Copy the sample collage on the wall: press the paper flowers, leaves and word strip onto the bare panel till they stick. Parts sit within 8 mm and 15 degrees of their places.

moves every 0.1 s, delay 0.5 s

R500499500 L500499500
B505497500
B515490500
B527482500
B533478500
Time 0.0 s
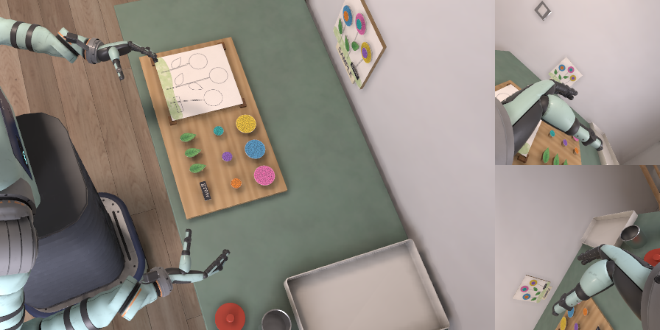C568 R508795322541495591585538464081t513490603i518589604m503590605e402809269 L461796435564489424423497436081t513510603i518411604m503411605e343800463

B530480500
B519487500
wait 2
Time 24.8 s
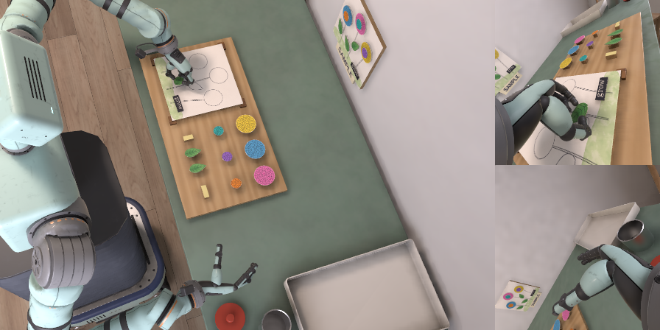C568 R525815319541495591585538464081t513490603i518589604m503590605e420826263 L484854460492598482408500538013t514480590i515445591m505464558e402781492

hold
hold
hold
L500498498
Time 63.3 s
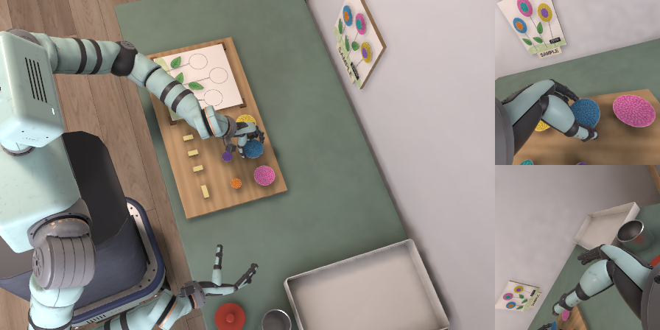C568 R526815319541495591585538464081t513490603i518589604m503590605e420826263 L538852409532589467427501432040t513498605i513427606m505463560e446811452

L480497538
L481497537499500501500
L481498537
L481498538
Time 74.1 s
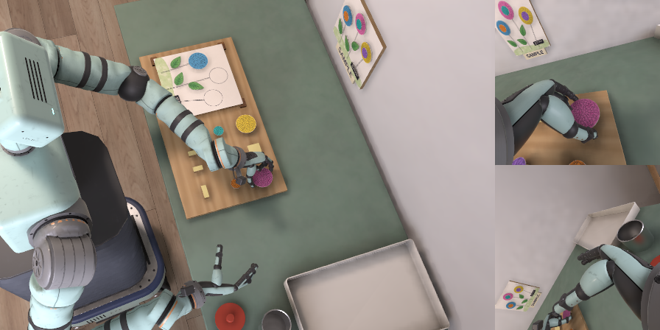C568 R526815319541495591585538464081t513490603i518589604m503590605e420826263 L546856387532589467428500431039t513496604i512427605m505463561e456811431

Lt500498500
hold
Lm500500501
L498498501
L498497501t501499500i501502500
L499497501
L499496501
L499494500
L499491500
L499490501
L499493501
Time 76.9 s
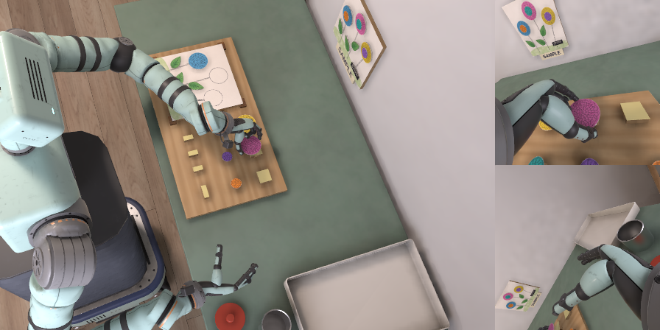C568 R526815319541495591585538464081t513490603i518589604m503590605e420826263 L536849413532589467427500432039t513497604i513427605m505463561e443810457

L487500537e479491522
L487500537e479489520
L487500537e479489519
L486501537e480489518
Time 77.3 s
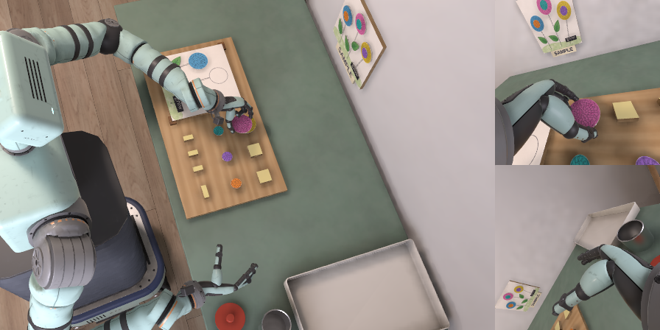C568 R526815319541495591585538464081t513490603i518589604m503590605e420826263 L529849429532589467427500432039t513497604i513427605m505463561e433808469

L486502537
L488503536
L489504533
L490504528
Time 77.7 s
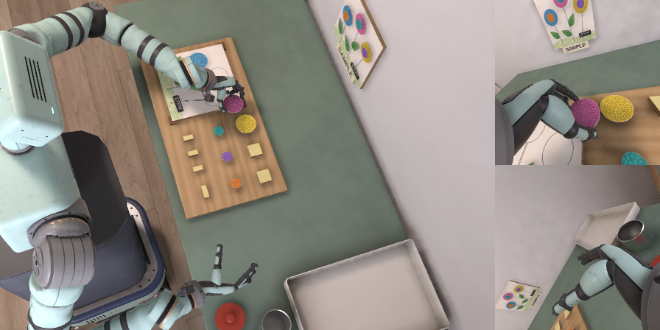C568 R526815319541495591585538464081t513490603i518589604m503590605e420825263 L523850445532589467427500432039t513497604i513427605m505463561e423803478

L492504521
L494503514
L497501507
hold
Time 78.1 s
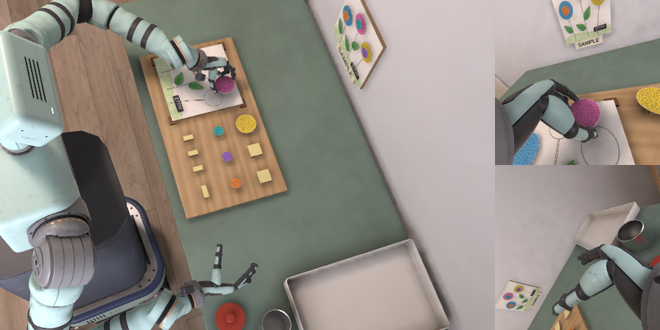C568 R525815319541495591585538464081t513490603i518589604m503590605e420826263 L517851461532589467427500432039t513497604i513427605m505463561e415799483

hold
hold
hold
hold
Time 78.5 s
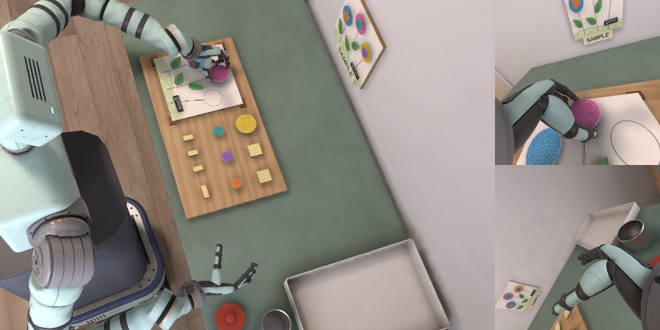C568 R525815319541495591585538464081t513490603i518589604m503590605e420826263 L513854470532589467427500432039t513497604i513427605m505463561e412797485

L499498498
hold
L500499499
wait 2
L499501500
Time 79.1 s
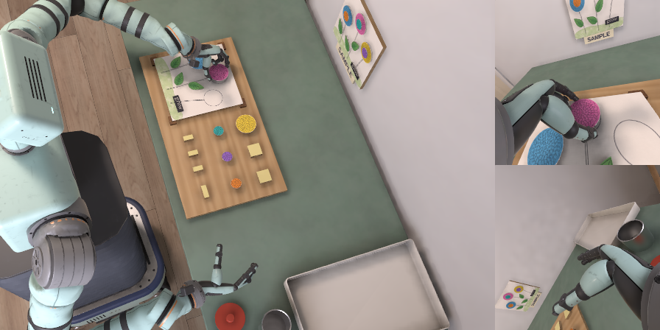C568 R525815319541495591585538464081t513490603i518589604m503590605e420826263 L513854470532589467427500432039t513497604i513427605m505463561e412797485

L499504500
L499504499
L499502500500499500500
hold
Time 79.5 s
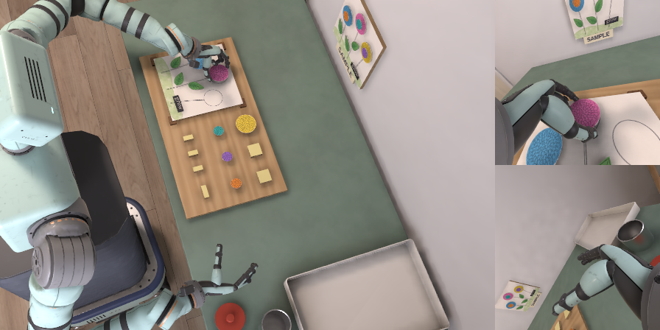C568 R526815319541495591585538464081t513490603i518589604m503590605e420826263 L513854469532589467427500432039t513497604i513427605m505463561e412798485

hold
hold
L499498499t500499500i500501500
Lt500499500i500501500
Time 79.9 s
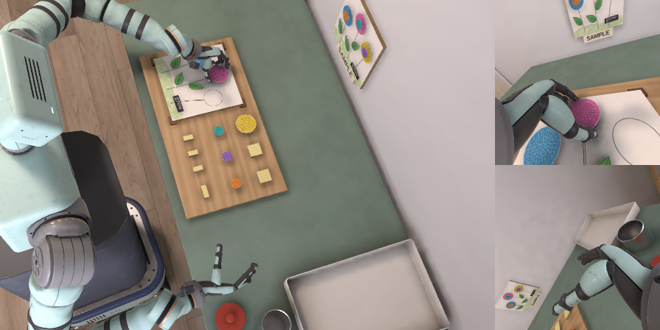C568 R525815319541495591585538464081t513490603i518589604m503590605e420826263 L513856469532589467427500431039t513497604i513427605m505463561e412799484

Lt500501500i500499500
L499498500t500502500i500498500
Lt500503500i500497500
Lt500503500i500496500
Lt500504500i500494500m500500501
hold
Lt500501500i500498500m500500501
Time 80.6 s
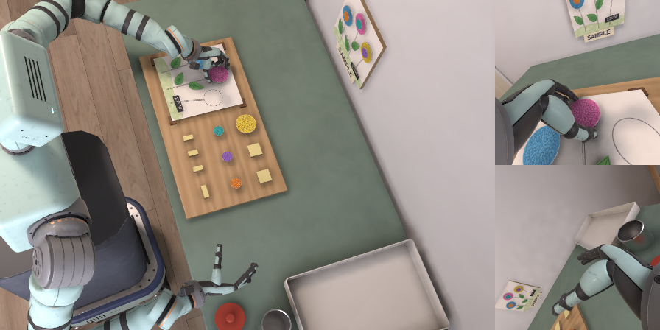C568 R526815319541495591585538464081t513490603i518589604m503590605e420826263 L513856469532589467428500431040t513497604i513426605m505463561e412799484

hold
hold
L499497499
L499494500501500499500
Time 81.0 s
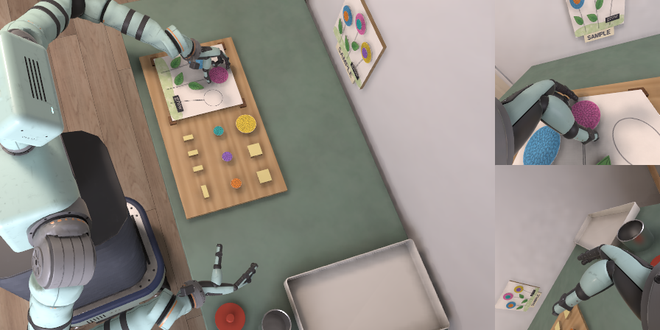C568 R525815319541495591585538464081t513490603i518589604m503590605e420826263 L513856469532589467428500431047t513501604i513421605m505463561e412799484

L500490500502500497500
L504489504503500496500
L512493511
L516497513e514493499
L515500513
L510503509
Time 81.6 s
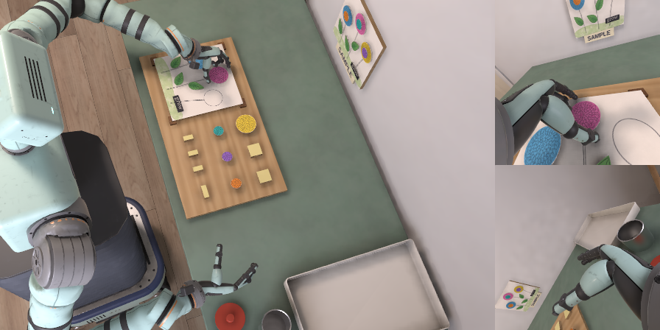C568 R526815319541495591585538464081t513490603i518589604m503590605e420826263 L513854470533589468428502431048t513502604i513420605m505463562e411799484

L503505503
L500504501
L499503500
hold
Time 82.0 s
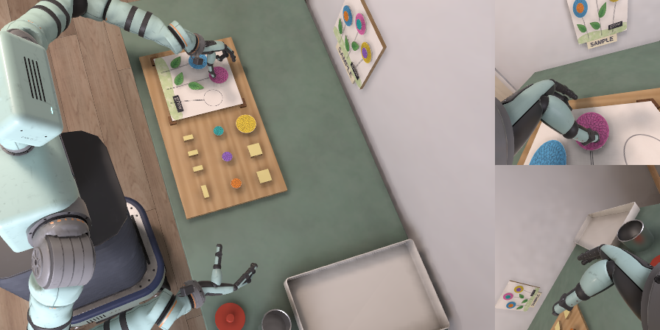C568 R526815319541495591585538464081t513490603i518589604m503590605e420826263 L519852474535589470428505431048t513502604i513420605m505463562e416797484

hold
Lt498500500
L500502499t497499501
hold
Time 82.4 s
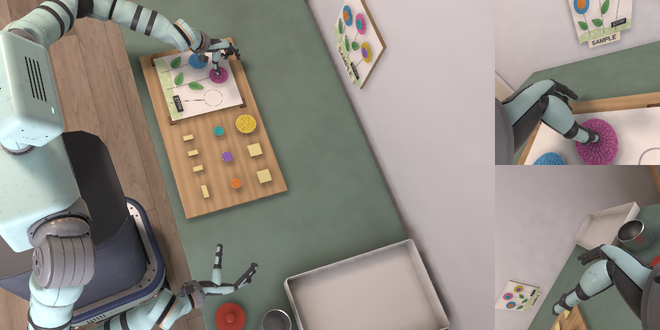C568 R525815319541495591585538464081t513490603i518589604m503590605e420826263 L520854476535588469428505431048t514502604i513420605m505463562e417797483

L499498499t497500500i500499500
L499492499t497500500
L501486494t497501500
L503484483500500500500t500501500
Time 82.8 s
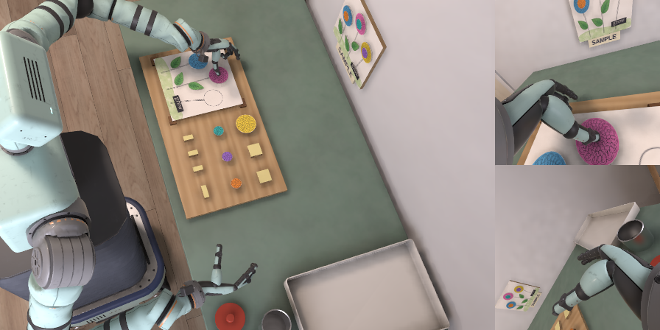C568 R525815319541495591585538464081t513490603i518589604m503590605e420826263 L521855476535589469428505431048t514502604i513420605m505463562e417797483

L505486470t501500500
L508490459499500501500
L510494453t501500500e520509486
L511497452500500501500
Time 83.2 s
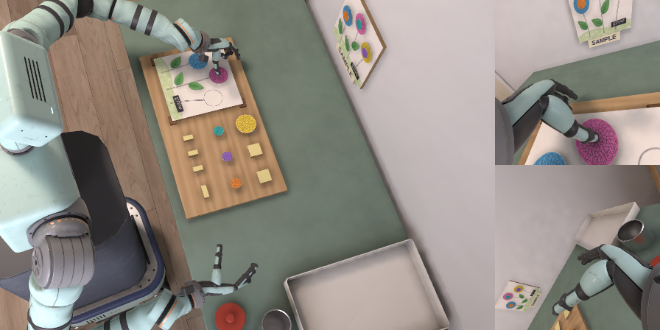C568 R526815319541495591585538464081t513490603i518589604m503590605e420826263 L521853476535589470428505431048t512502605i513419605m505463562e417796484

L510500452499500502500
L509502452
L509504455
L508507461499500501500e519510478
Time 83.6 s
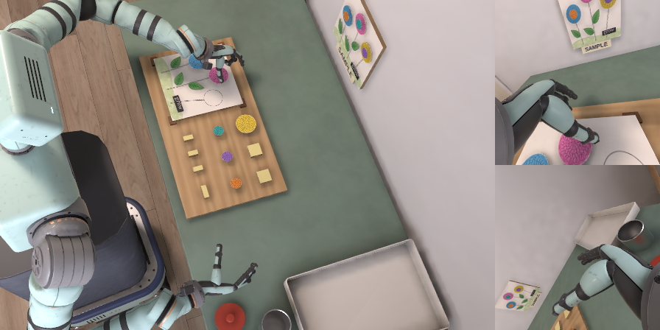C568 R525815319541495591585538464081t513490603i518589604m503590605e420826263 L525848462534589469428503431049t512502605i513419605m505463562e423799480

L506508469
L504508479
L501505488500501500500
hold
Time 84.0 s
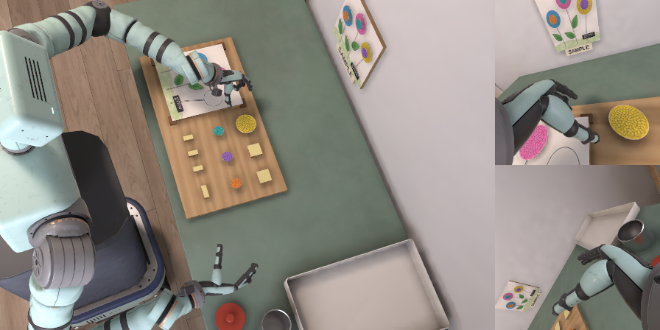C568 R526815319541495591585538464081t513490603i518589604m503590605e420826263 L531849441532589468428501431049t512502605i513419605m505463562e433806470

L499499500
hold
hold
hold
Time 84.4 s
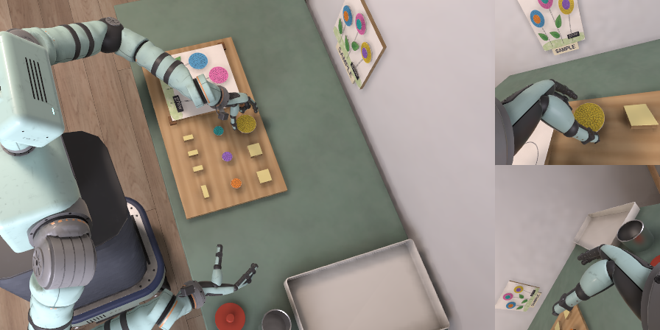C568 R526815319541495591585538464081t513490603i518589604m503590605e420826263 L534853429531589467428500431049t512502605i513419605m505463562e438809464

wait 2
L498499501
hold
L499498501
hold
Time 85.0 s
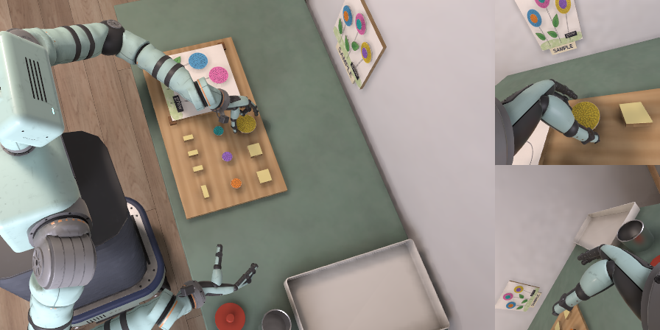C568 R526815319541495591585538464081t513490603i518589604m503590605e420826263 L534853428531589467427500431049t512502605i513419605m505463562e439809464

L499499500
L500502500
L500506500
L499507499
L497505498
L495502497
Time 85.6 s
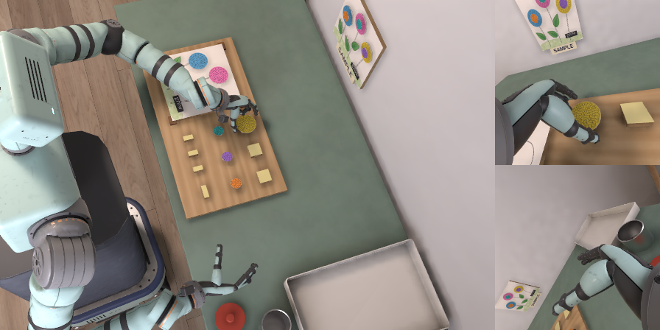C568 R526815319541495591585538464081t513490603i518589604m503590605e420826263 L534853429531589467427500431049t512502605i513419605m505463562e438809464

L494499496
L494497496
L496497498
L498497499
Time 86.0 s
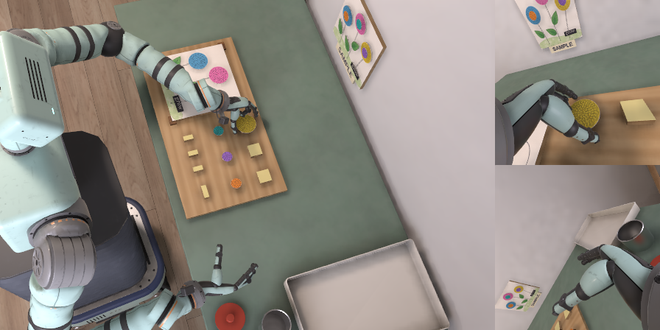C568 R526815319541495591585538464081t513490603i518589604m503590605e420826263 L534856428531589467427500431049t512502605i513419605m505463562e438810463

hold
hold
hold
L501499502t500496500i500507501
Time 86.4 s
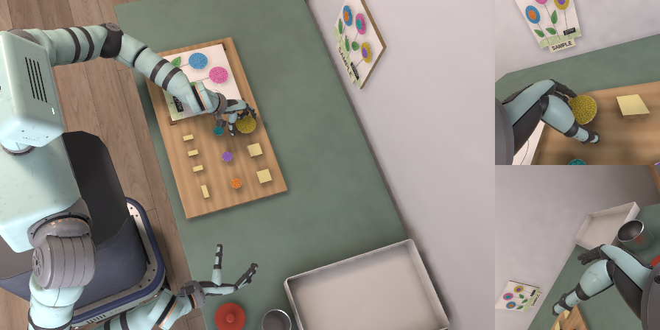C568 R526815319541495591585538464081t513490603i518589604m503590605e420826263 L532857426531589467427500431049t512502605i513418605m505463562e437811463

L503499504
Lt500496500
Lt500497500i500503500
Lt500501500i500498500
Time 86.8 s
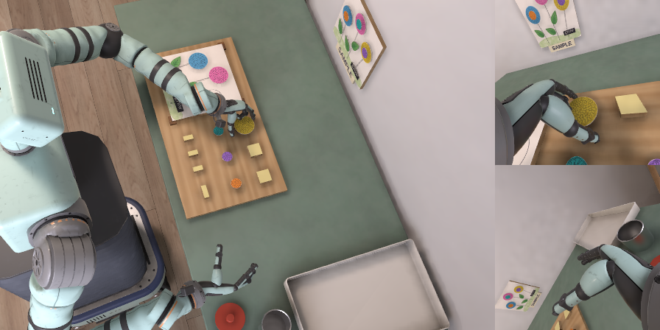C568 R526815319541495591585538464081t513490603i518589604m503590605e420826263 L532856426531589467427500431049t512502605i513419605m505463562e437811463

Lt500499500i500500499
hold
Li499500500
Lt500497500i500501500m500500499
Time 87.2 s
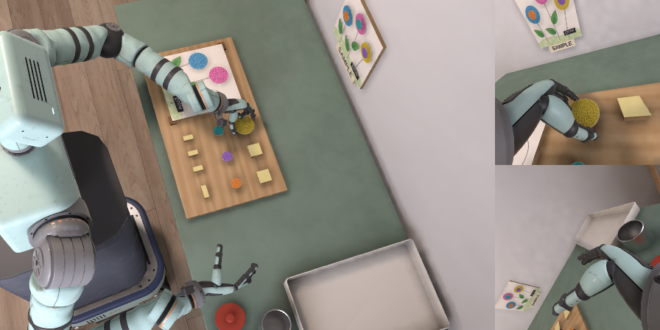C568 R526815319541495591585538464081t513490603i518589604m503590605e420826263 L533856427531589467427500431041t512498605i513426606m505463562e438811463

Lt500501500m500500501
Lt501500500i500503500m500500499
Li500503500
Lt500499500
Lm500500499
L499497500t499498500i500502500
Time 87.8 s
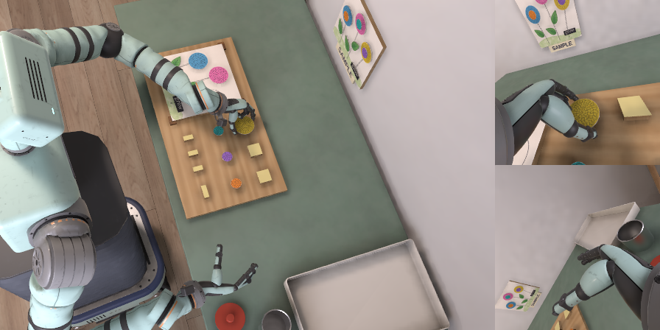C568 R526815319541495591585538464081t513490603i518589604m503590605e420826263 L533856427531589467427500431039t512496605i513426605m505463562e438811463

L499496500t500498500m500500499
L499495501
L499494501t500498500
L499492500i500502500
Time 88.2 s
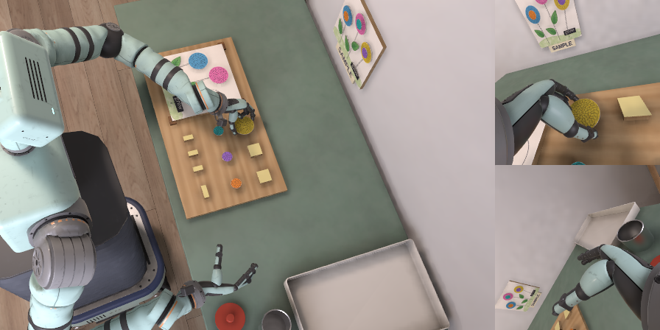C568 R526815319541495591585538464081t513490603i518589604m503590605e420826263 L533856427531589467427500431039t513497605i513427605m505463561e438811463

L499490500
L499493500
hold
hold
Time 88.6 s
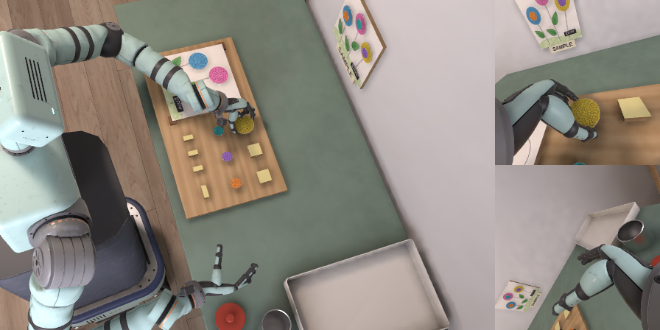C568 R526815319541495591585538464081t513490603i518589604m503590605e420826263 L533855427531589467427500431039t513497605i513428605m505463560e438810463

L496495503e499496504
L492492507e496494509
L487492513
L483493519
